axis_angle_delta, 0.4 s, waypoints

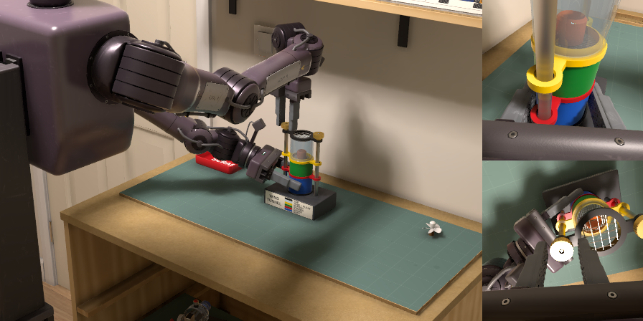R 655 -57 217, -1 0 -100, -14 -99 0, 33. L 657 -100 79, 34 -89 -31, -93 -35 0, 54. Base. Camera -756 -1176 910, 68 61 -40, 67 -74 0

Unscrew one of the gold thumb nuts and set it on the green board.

right position: -0.2 0.0 0.1; rotation: 0.00 0.00 -1.00 49.7
left gripper: 4.5
base: 0.0 0.0 0.0
